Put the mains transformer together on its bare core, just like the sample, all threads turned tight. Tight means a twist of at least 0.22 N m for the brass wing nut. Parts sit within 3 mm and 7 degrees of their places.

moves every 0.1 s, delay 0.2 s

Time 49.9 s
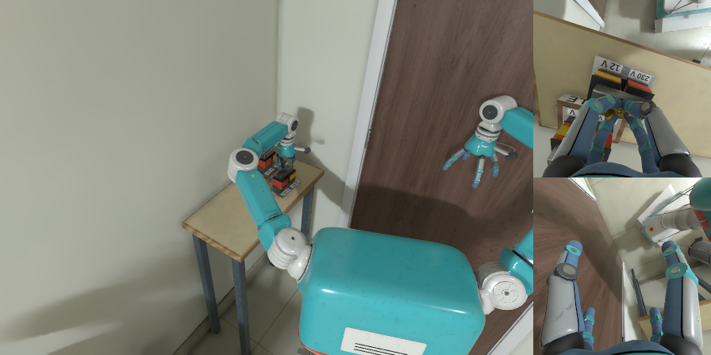C539 R662673470500600500403500523126t500427623i572500623m500572623r428500623e691634406 L521723540500600501534500406009t500506623i510500623m500483622r488500622e481675479

L497501500500534501500t501488493i486501492m503515493r507501497
L498501500500513501500t501488493i486501492m504515493r507501497
Lt501488493i486501492m504515493r507501497
Lt501488493i486501492m504515493r507501497
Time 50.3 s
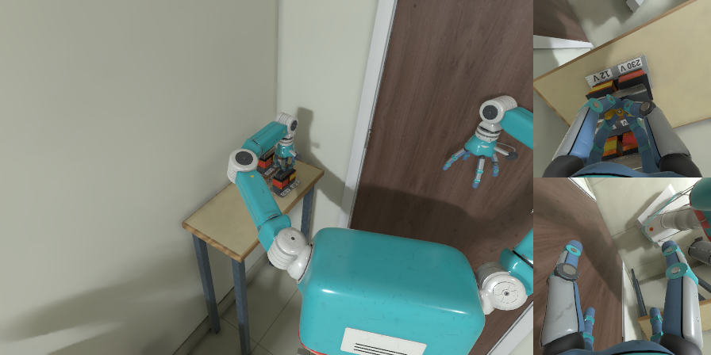C539 R662673470500600500403500523126t500427623i572500623m500572623r428500623e691634406 L520723540500600500474500403009t500506623i510500623m500483622r488500622e480676479

Lt501491495i489501494m503511494r505501497
L498500500t500497498i496500498m501504498r502500499
L498499500t500501500i501500500m500499500r499500500
Lt500502500i502500500m500498500r498500500
L499497500500496500500t500503500i503500500m500497500r496500500
L500489502500477500500t500504500i504500500m500496500r495500500
L501481503500456500500t500509500i505500500m500496501
L501483502500446500500t500509500m500499501r498500501
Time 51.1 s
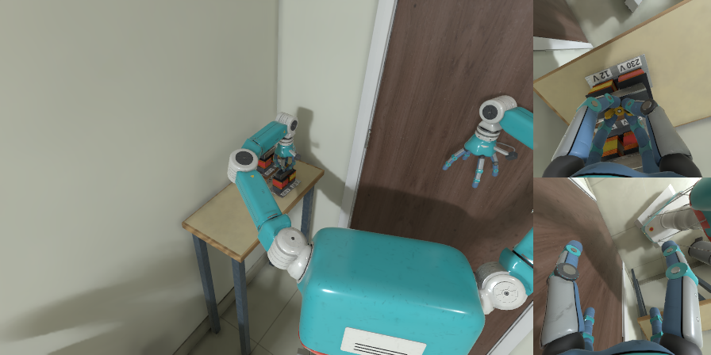C539 R662673470500600500403500523126t500427623i572500623m500572623r428500623e691634406 L520723540500600500476500403014t500509623i513500623m500481622r486500622e481676479

L501490500501445500500t500506500i502500500m500502500r500500501
L500495500501445501500t500501500m500505500
L500497499500445500500e502494499
L500498499500445500500
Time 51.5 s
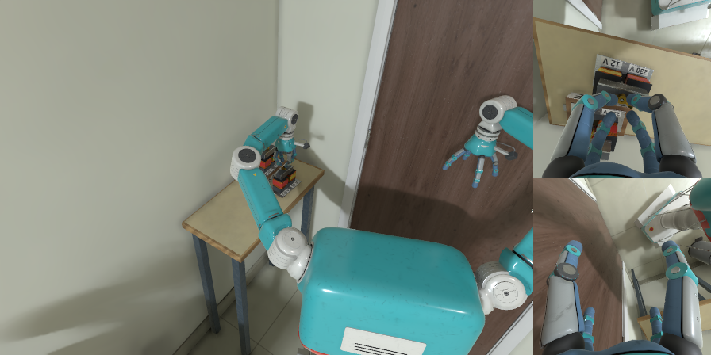C539 R662673470500600500403500523126t500427623i572500623m500572623r428500623e691634406 L521718541500600500545500411026t500518623i517500623m500479623r482500623e483673479

L499499499501445500500
L500499499501445500500
L500498499500445500500
L500498499500445500500
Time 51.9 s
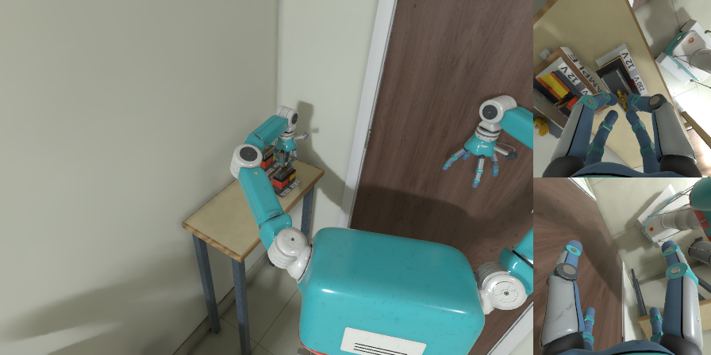C539 R662673470500600500403500523126t500427623i572500623m500572623r428500623e691634406 L521717541500600500596500472021t500517623i517500623m500483623r483500623e484671479

L500499499501445500500e502493499
L499499499501445500500
L500498499500445500500
L500498499500445500500
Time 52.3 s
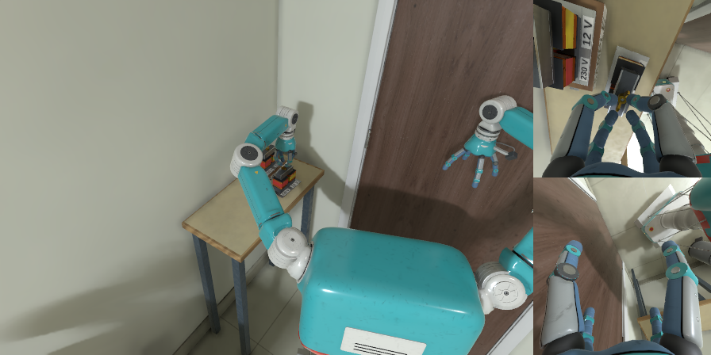C539 R662673471500600500403500523126t500427623i572500623m500572623r428500623e691634406 L521718541500600500586500550021t500517623i517500623m500483623r483500623e484669478

L500498499500445500500
L500498499500444500500
L500499499501444500500
L500499499501445501500e503492498
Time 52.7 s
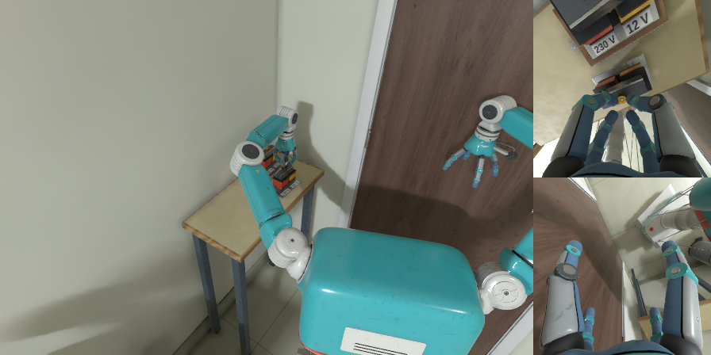C539 R662673471500600500403500523126t500427623i572500623m500572623r428500623e691634406 L521717541500600500523500597021t500517623i517500623m500483623r483500623e485668478

L499498499500445500500
L500498499500445500500
L500499500500445500500
L500500500500445500500
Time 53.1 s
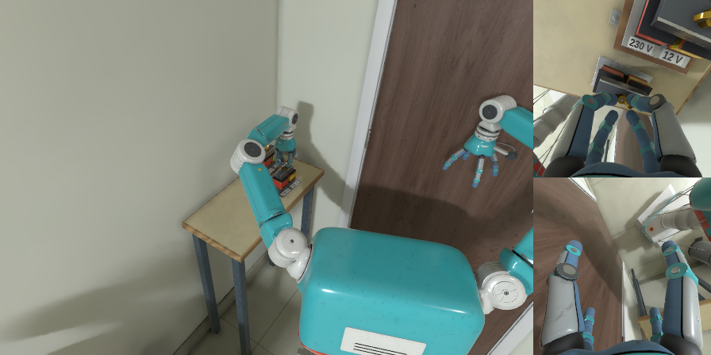C539 R662673470500600500403500523126t500427623i572500623m500572623r428500623e691634406 L521717541500600500444500583021t500517623i517500623m500483623r483500623e486665477

L500502499501450500500
L500508499501475500500
L499513499500505500500
L499510499499533500500
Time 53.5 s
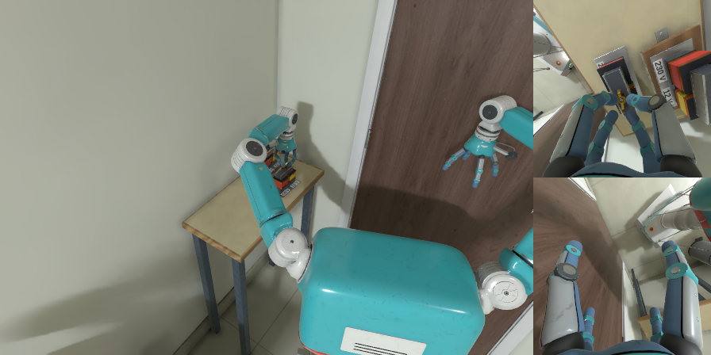C539 R662673470500600500403500523126t500427623i572500623m500572623r428500623e691634406 L521718541500600500402500520021t500517623i517500623m500483623r483500623e486664477

L500502499500551500500e498504501
L500498499500559500500
L499498499500561500500
L499499500500561500500i499500500
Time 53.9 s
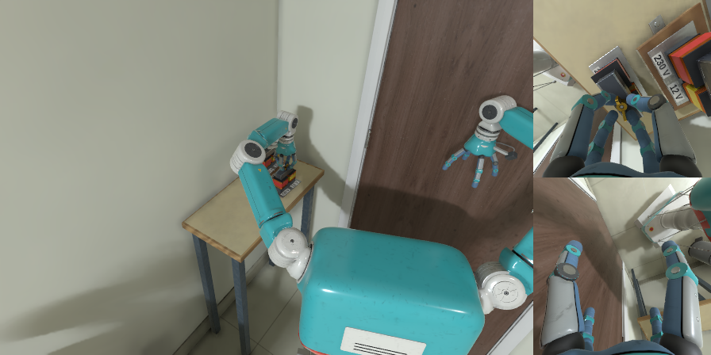C539 R662673471500600500403500523126t500427623i572500623m500572623r428500623e691634406 L521722541500600500416500554021t500517623i518500623m500483623r483500623e485666477

L499499499500561500500
L500498499500561500500
L500499500500561500500e499503501
L500499499499561500500
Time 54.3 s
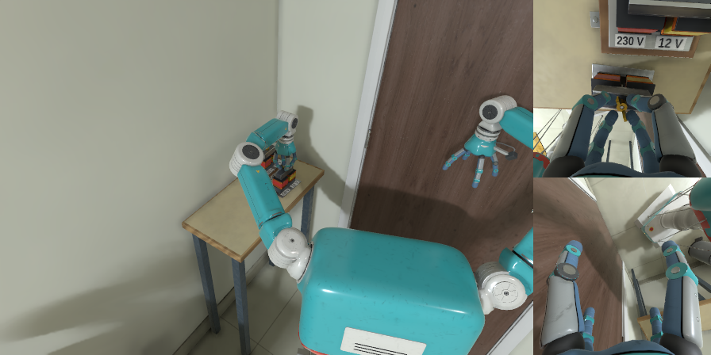C539 R662673470500600500403500523126t500427623i572500623m500572623r428500623e691634406 L521722541500600500489500599021t500517623i517500623m500483623r483500623e484669478

L500499499499561500500
L500499499500561500500
L500499499500561500500
L499499499500561500500
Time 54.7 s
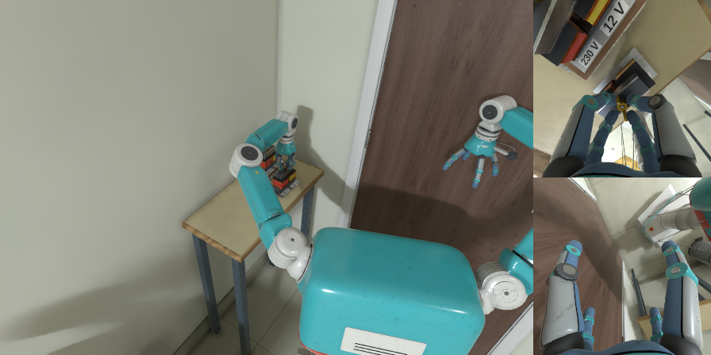C539 R662673470500600500403500523126t500427623i572500623m500572623r428500623e691634406 L521722541500600500571500570021t500517623i517500623m500483623r482500623e484671479

L500498499499561500500e500502500
L499499499499561500500
L499499499500561500500
L499499499500561499500
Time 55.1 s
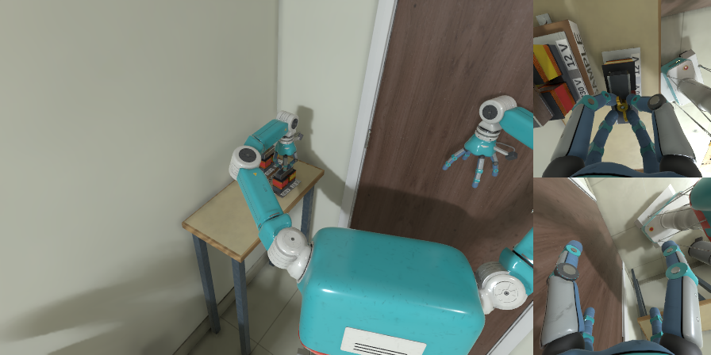C539 R662673470500600500403500523126t500427623i572500623m500572623r428500623e691634406 L521722541500600500599500488021t500517623i517500623m500483623r483500623e483673479

L499498499499556500500
L500499500499536500500
L500499500
hold
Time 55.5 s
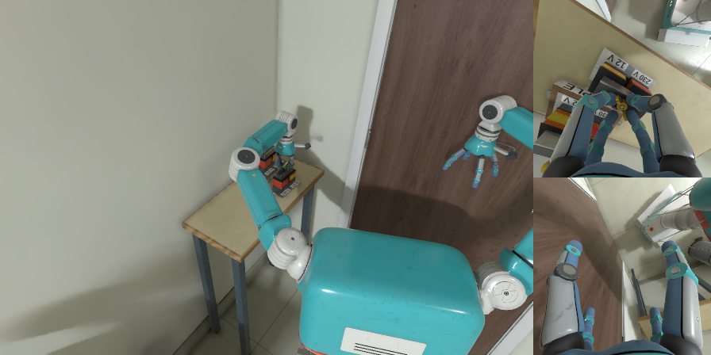C539 R662673470500600500403500523126t500427623i572500623m500572623r428500623e691634406 L520722541500600500554500416021t500517623i518500623m500483623r483500623e482675479

L500498499501500500500i499500499
hold
hold
hold
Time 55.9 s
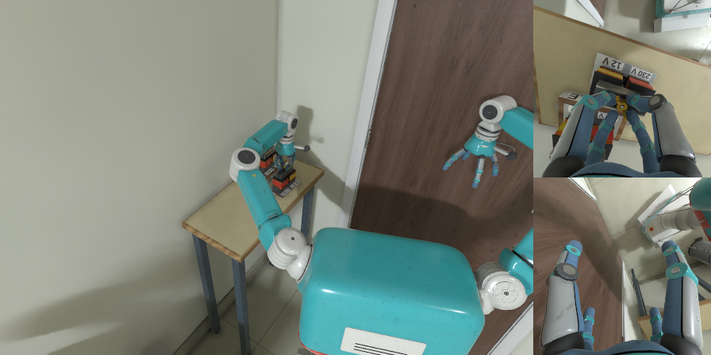C539 R662673470500600500403500523126t500427623i572500623m500572623r428500623e691634406 L521722541500600500544500410021t500517623i517500623m500483623r483500623e482675479

hold
L500491499500476500500
L500485499500452500500e505489499
L500486499500442500500e505488498
L500492499501441500500i500500501
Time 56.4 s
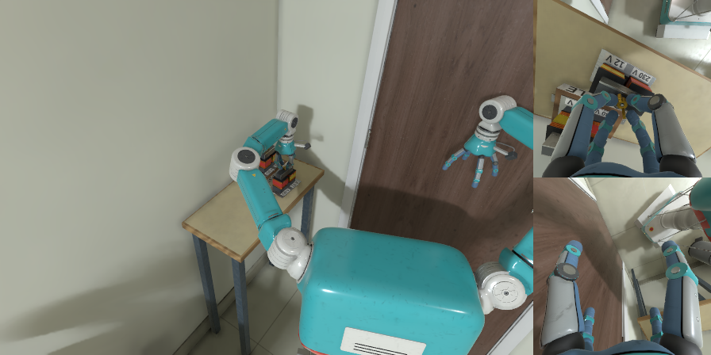C539 R662673471500600500403500523126t500427623i572500623m500572623r428500623e691634406 L521720541500600500564500423021t500517623i517500623m500483623r483500623e482674479

L500496500501441500500
L500498499500441500500
L500498499500441500500
L500498499501441500500
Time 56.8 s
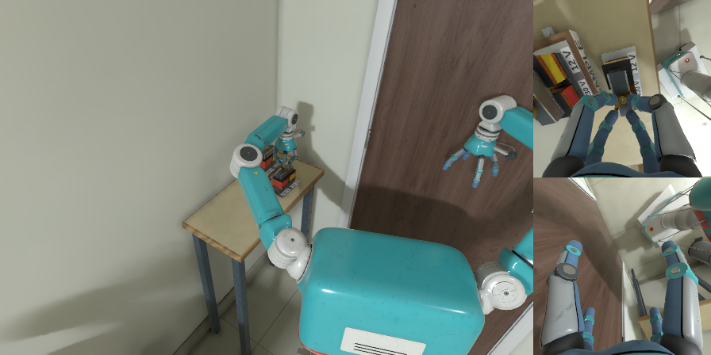C539 R662673471500600500403500523126t500427623i572500623m500572623r428500623e691635406 L521718541500600500600500499021t500517623i517500623m500483623r483500623e484671479

L500498499501442500500e501493498
L500499499500442500500
L500498499500441500500
L500499499500441500500
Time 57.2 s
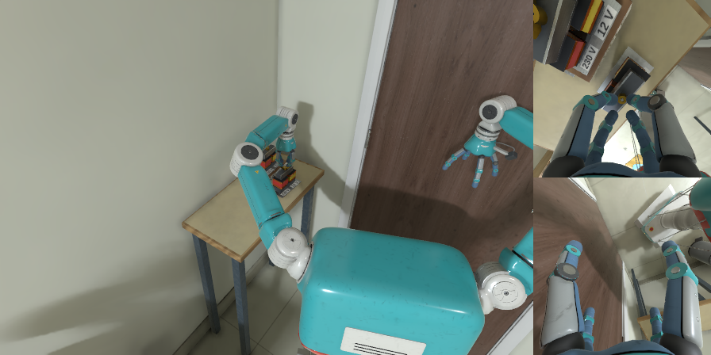C539 R662673470500600500403500523126t500427623i572500623m500572623r428500623e691634406 L521718541500600500566500575021t500517623i517500624m500483623r483500623e484669478

L499499499501441500500
L499499499501441500500
L500499499500441500500e504492498
L500502499500447500500
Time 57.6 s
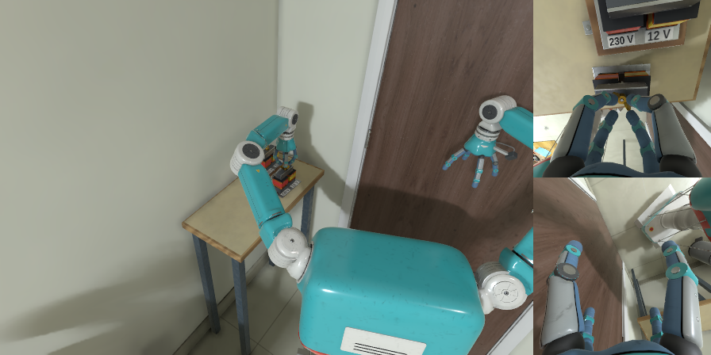C539 R662673470500600500403500523126t500427623i572500623m500572623r428500623e691634406 L521718541500600501485499599021t500517623i517500624m500483623r483500623e485667478

L500508500500473500500
L499513499500504500500
L500509499500532500500
L500502499500549500500
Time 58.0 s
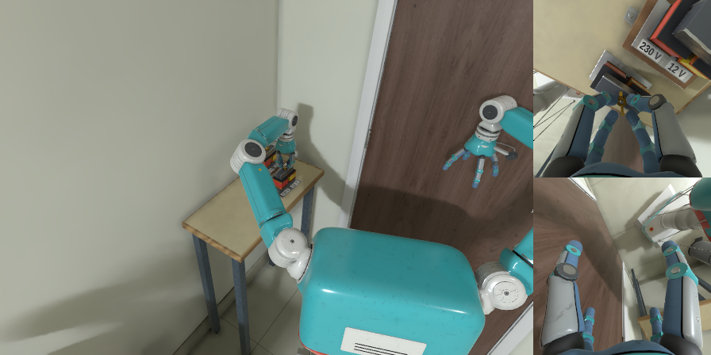C539 R662673470500600500403500523126t500427623i572500623m500572623r428500623e691634406 L521721541500600500435500576021t500517623i517500624m500483623r483500623e485666477

L500499499500555500500
L499499500500557500500i500500499
L499499500500557500500
L500499500500557500500
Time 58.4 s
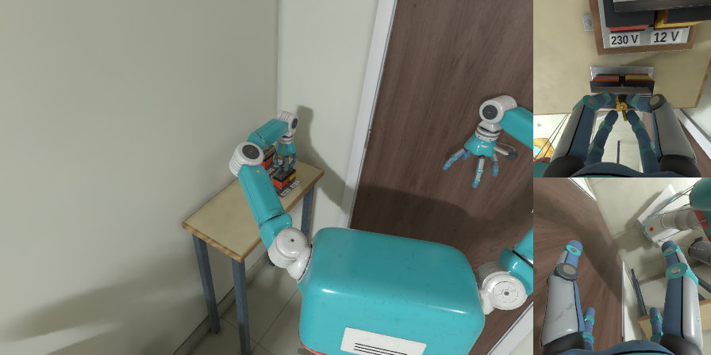C539 R662673470500600500403500523126t500427623i572500623m500572623r428500623e691634406 L521722541500600500500500600021t500517623i517500624m500483623r483500623e484668478

L500499499500557500500
L500498499500557500500e500501501
L500499499500557500500
L500499499500557500500
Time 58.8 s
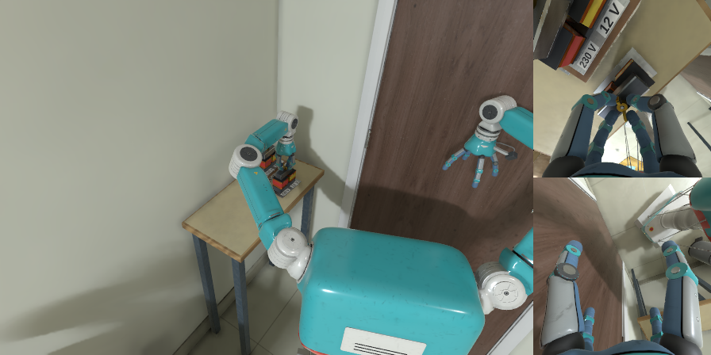C539 R662673470500600500403500523126t500427623i572500623m500572623r428500623e691634406 L521722541500600500574500567021t500517623i517500623m500483623r483500623e483671479

L500499499499557500500
L500498500499557500500
L500499499500557500500
L500499499500557500500
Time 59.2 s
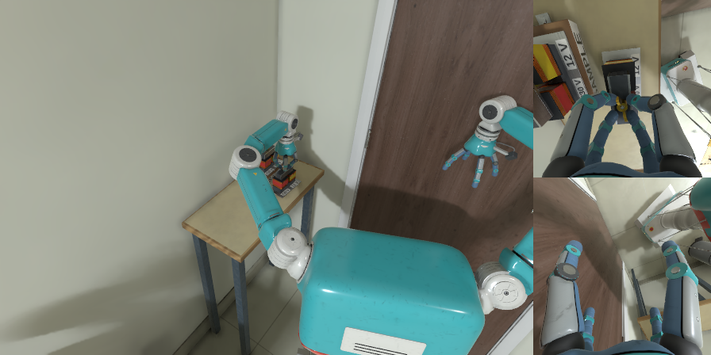C539 R662673470500600500403500523126t500427623i572500623m500572623r428500623e691634406 L521722541500600500599500489021t500517623i518500623m500483623r482500623e483672479

L499498499500556500500i499500501e500501501
L500499499499557500500
L500499499500557500500r501500499
L499499500500557500500
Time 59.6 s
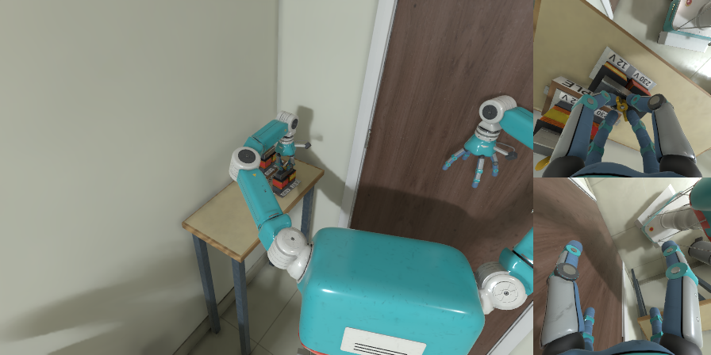C539 R662673470500600500403500523126t500427623i572500623m500572623r428500623e691634406 L521722541500600500559500419021t500517623i518500623m500483623r482500623e482674479

L499498499499557500500
L500498499499553500500i499500499
L500499500500534500500
Lr501500500
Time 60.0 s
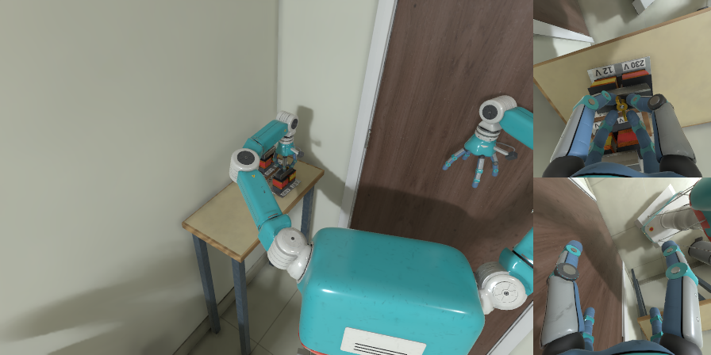C539 R662673470500600500403500523126t500427623i572500623m500572623r428500623e691634406 L521722541500600500479500402021t500517623i518500624m500483623r483500623e482676480

L500498499500502500500
Li499500499
L500497499500496500500
L500491499500476500500e502492498
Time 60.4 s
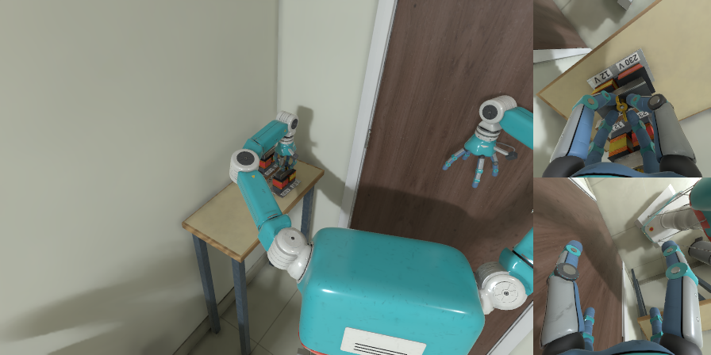C539 R662673470500600500403500523126t500427623i572500623m500572623r428500623e691634406 L521723541500600500460500408021t500517623i518500623m500483623r483500623e482677480

L500485499501454500500
L501486499501444500500
L500492499500443500500
L500496499500443500500r499500500
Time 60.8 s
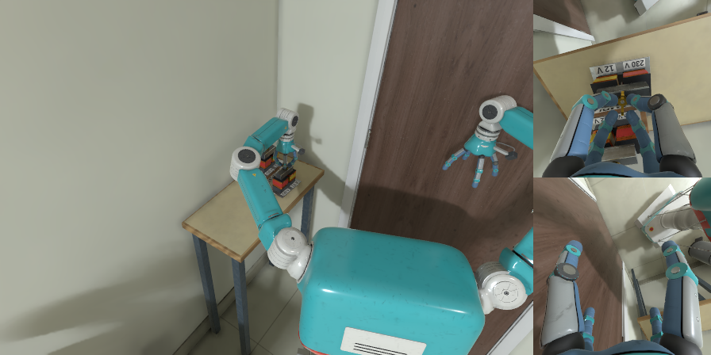C539 R662673470500600500403500523126t500427623i572500623m500572623r428500623e691634406 L521719541500600501504501400021t500517623i517500623m500483623r483500623e483674479

L500497499501444500500
L499498499501444500500e500494498
L499499499500443500500
L500499499500443500500
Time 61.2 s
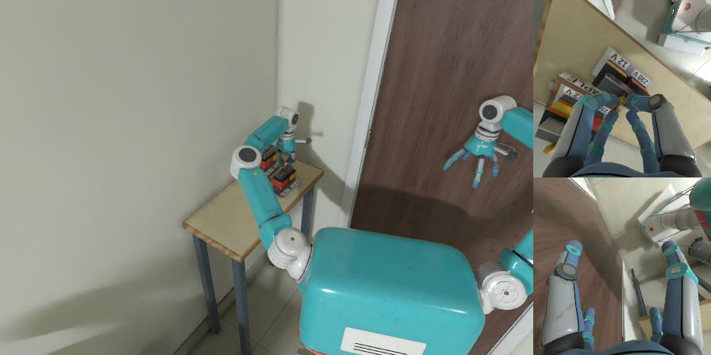C539 R662673470500600500403500523126t500427623i572500623m500572623r428500623e691634406 L521718541500600500577500436021t500517623i517500623m500483623r483500623e483673479

L500498499501443500500
L500498499501443500500
L500498499500443500500
L500499499500443500500e503494499
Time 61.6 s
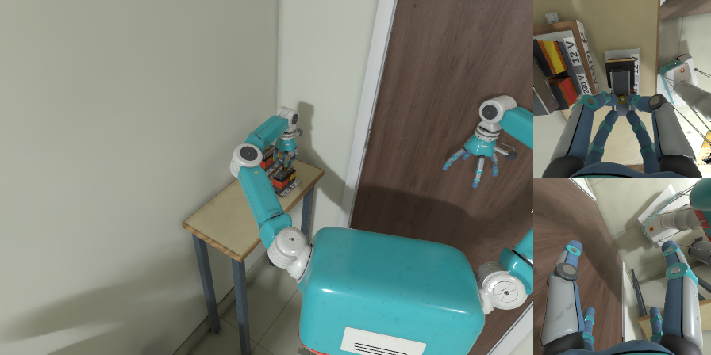C539 R662673471500600500403500523126t500427623i572500623m500572623r428500623e691634406 L521718541500600500599500515021t500517623i517500623m500483623r482500623e484671479

L500499500501443500500
L500498499501444500500
L499498499500444500500
L499498499500443500500
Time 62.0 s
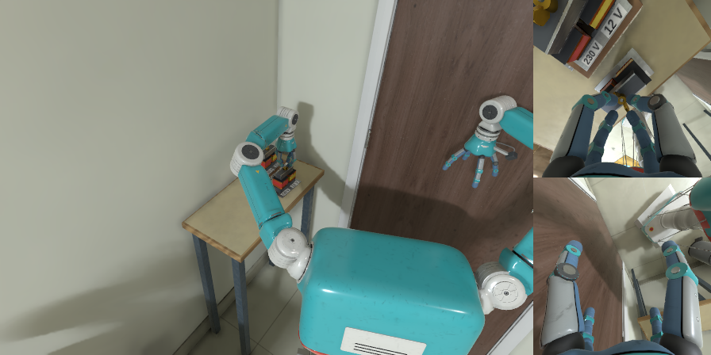C539 R662673470500600500403500523126t500427623i572500623m500572623r428500623e691634406 L521718541500600501555500583021t500517623i517500623m500483623r482500623e484669478

L500498499500443500500
L500498499500444500500e503493498
L500499499500443500500
L500499499500443501500
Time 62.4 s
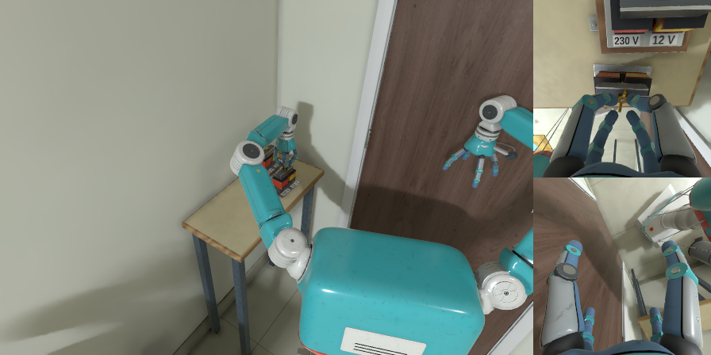C539 R662673470500600500403500523126t500427623i572500623m500572623r428500623e691634406 L521718541500600500475500597021t500517623i517500623m500483623r482500623e485667478

L500499499501444500500
L500499500501443500500
L499502499500448500500
L500508499500474500500
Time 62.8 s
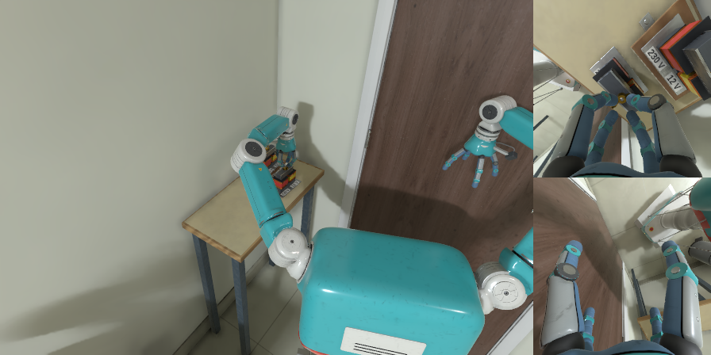C539 R662673471500600500403500523126t500427623i572500623m500572623r428500623e691634406 L521718541500600501411500546021t500517623i517500623m500483623r482500623e486665477

L500513499500505500500
L499509499500533500500e498504501
L499502499500551500500
L500499499500559500500
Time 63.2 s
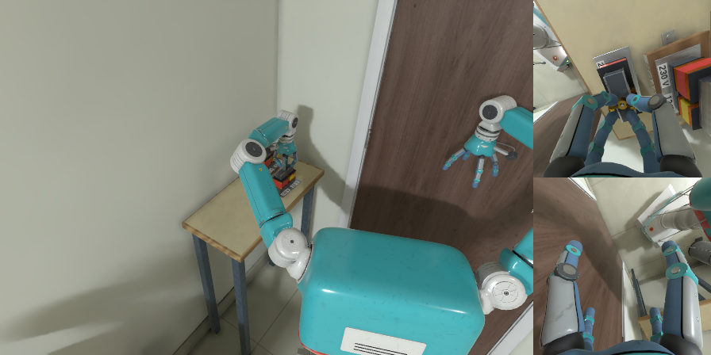C539 R662673471500600500403500523126t500427623i572500623m500572623r428500623e691634406 L521722541500600500403500526021t500517623i517500623m500483623r482500623e486665477

L500499499500561500500
L500499500500561500500
L500499499499560500500
L500499499500561500500
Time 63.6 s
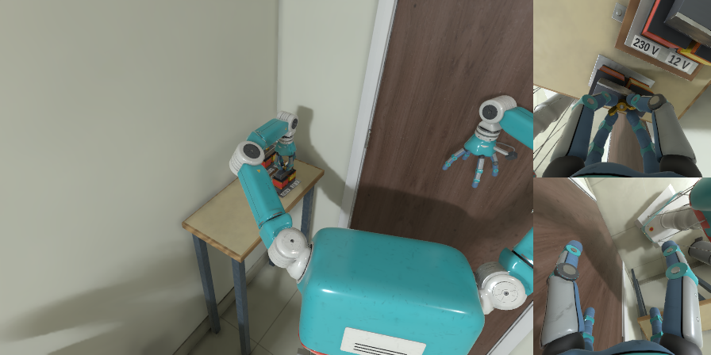C539 R662673470500600500403500523126t500427623i572500623m500572623r428500623e691635406 L521722541500600500457500590021t500518623i517500623m500483623r482500623e485667478

L500499499500561500500e499502501
L500499499500561500500
L500498499500561500500
L500499499500560500500
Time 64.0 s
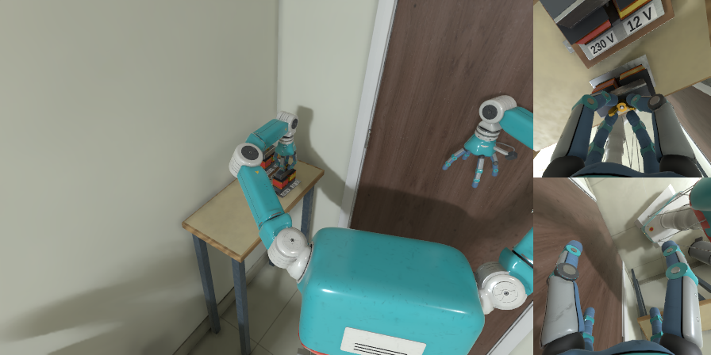C539 R662673470500600500403500523126t500427623i572500623m500572623r428500623e691634406 L521722541500600500543500590021t500517623i517500623m500483623r482500623e484670478

L500499499500561500500
L499499499499561500500
L499499500499561500500t500499499
L500499500500561500500m500501499e500502501
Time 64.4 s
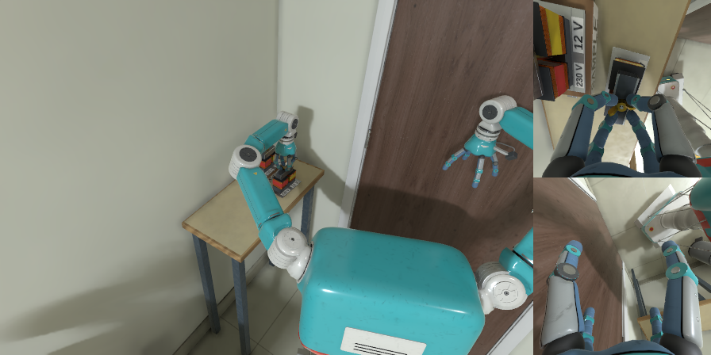C539 R662673470500600500403500523126t500427623i572500623m500572623r428500623e691634406 L521723541500600500597500523022t500517623i517500623m500482623r482500623e483672479

L500498499500560500500
L500498499500560500500t500499500
L500499499499561500500
L500499499499561500500
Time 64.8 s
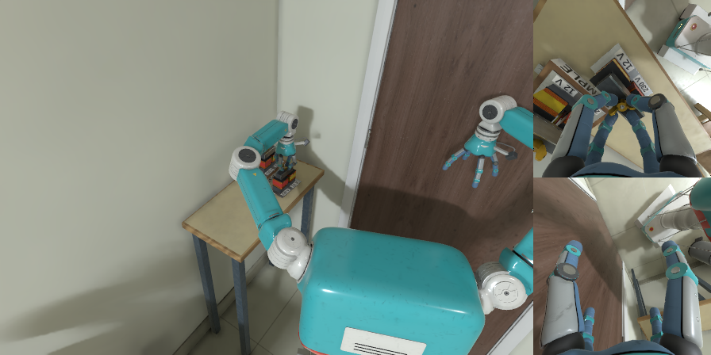C539 R662673470500600500403500523126t500427623i572500623m500572623r428500623e691634406 L521723541500600500579501439021t500517623i517500623m500483623r482500623e483673479

L500498499500561500500
L500498500500561499500e500500500
L500499500499557500500m500501500
L500498499500536500500
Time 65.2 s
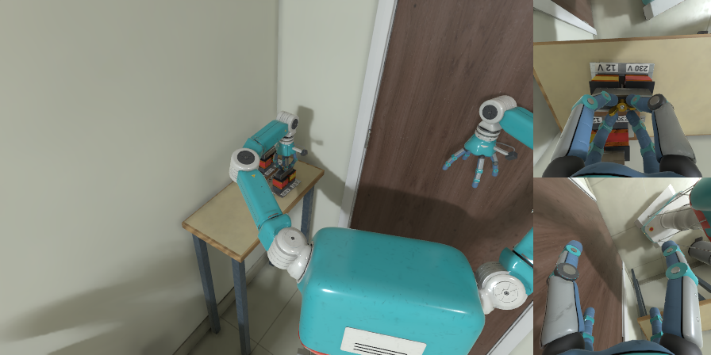C539 R662673470500600500403500523126t500427623i572500623m500572623r428500623e691634406 L521723541500600500501500400021t500517623i517500623m500483623r482500623e482676480

hold
L500499499500502500500
hold
L500498499500496500500
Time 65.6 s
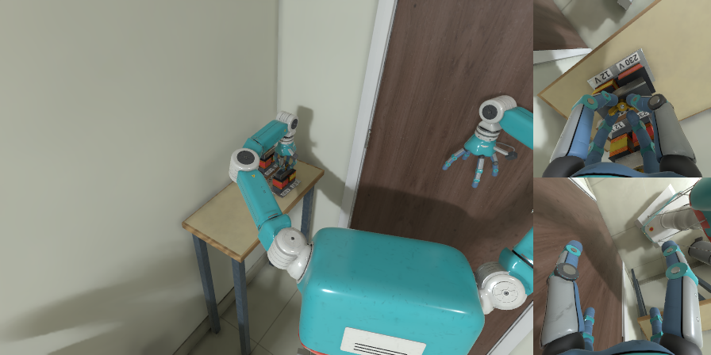C539 R662673470500600500403500523126t500427623i572500623m500572623r428500623e691634406 L521723541500600500459500409021t500517623i517500623m500483623r482500623e482676480

L500491499500476500500
L500485499500454500500
L500486499501444500500
L500491499501443500500t500501500m500499500
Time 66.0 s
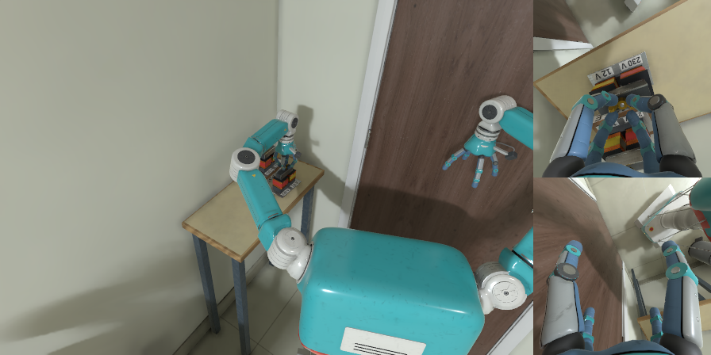C539 R662673471500600500403500523126t500427623i572500623m500572623r428500623e691634406 L521721541500600500482500402020t500517623i517500623m500483623r482500623e482675480

L499496499500443500500
L500498499500443500500
L500498499501443500500e501492498
L500498499501443500500
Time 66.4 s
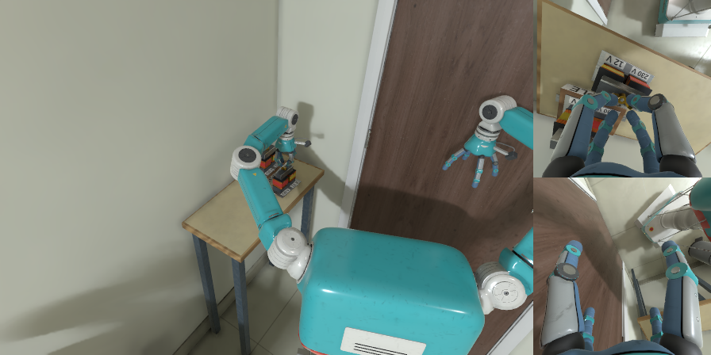C539 R662673470500600500403500523126t500427623i572500623m500572623r428500623e691634406 L521718541500600500561500421021t500517623i517500623m500483623r482500623e483673479

L499498499500443500500
L500499499500443500500
L500499499500444500500
L500498499501443500500
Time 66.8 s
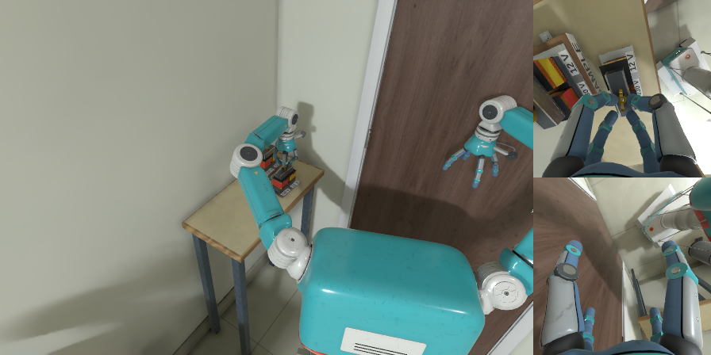C539 R662673470500600500403500523126t500427623i572500623m500572623r428500623e691634406 L521718541500600500600500493022t500517623i517500623m500482623r482500623e484671479

L500498499501443500500
L500498499500443500500
L500499499500443500500e503493498
L500499499500444500500
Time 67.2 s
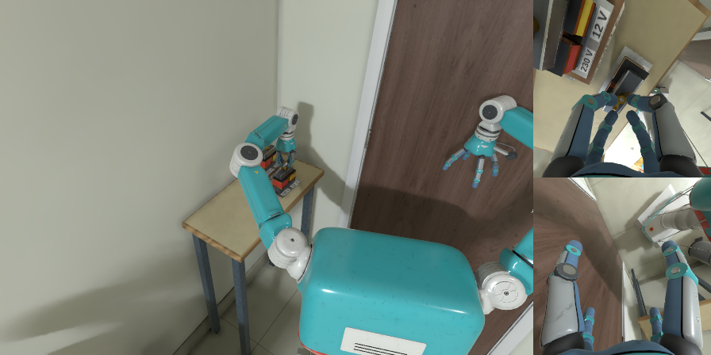C539 R662673470500600500403500523126t500427623i572500623m500572623r428500623e691634406 L521718541500600500572500570022t500518623i517500623m500482623r482500623e484670478

L500498499500444500500
L499498500500443500500
L500498499501443501500
L500498499501443501500
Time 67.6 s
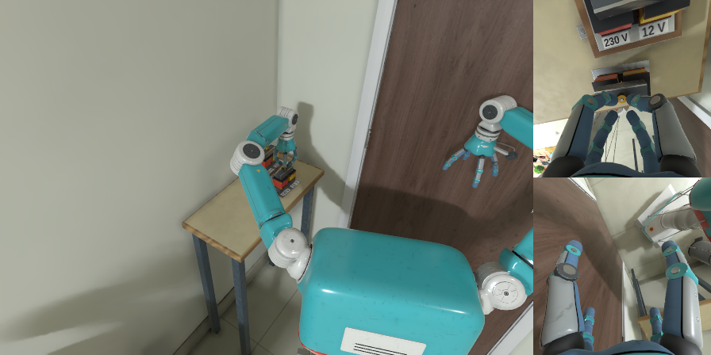C539 R662673470500600500403500523126t500427623i572500623m500572623r428500623e691635406 L521718541500600500497500600022t500518623i517500623m500482623r482500623e485667478

L500498499500443500500
L499499499500443499500e503493499
L500500499500443500500
L500502499500449500500
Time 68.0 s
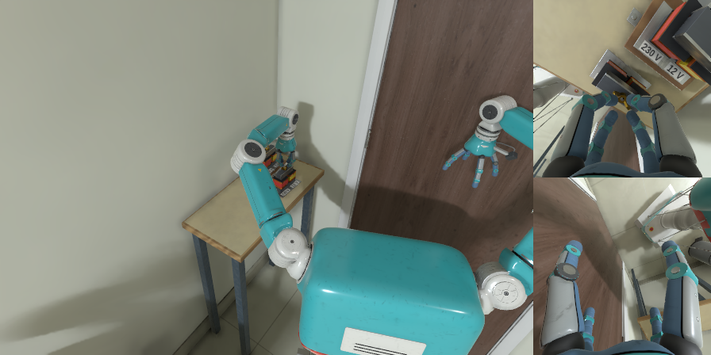C539 R662673470500600500403500523126t500427623i572500623m500572623r428500623e691635406 L521718541500600500423500564022t500518623i517500623m500482623r482500623e486666477

L500508499500475500500
L499513499500505500500
L499510499500533500500
L500502500500551500500
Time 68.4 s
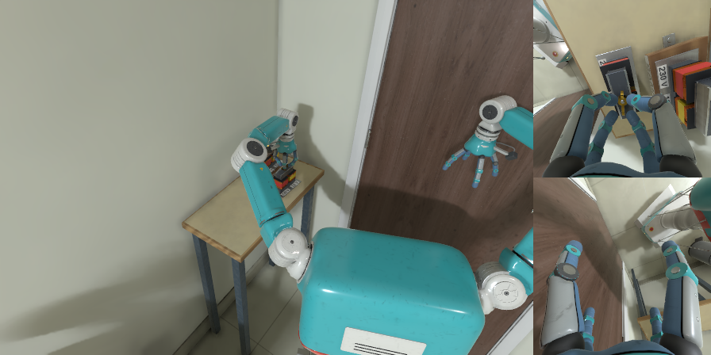C539 R662673470500600500403500523126t500427623i572500623m500572623r428500623e691634406 L521721541500600500401500516022t500518623i517500623m500482623r482500623e486664477

L500498499500559500500
L500498499500560500500r501500500
L499499499500561500500i500500501e498503501
L500499499500561500500
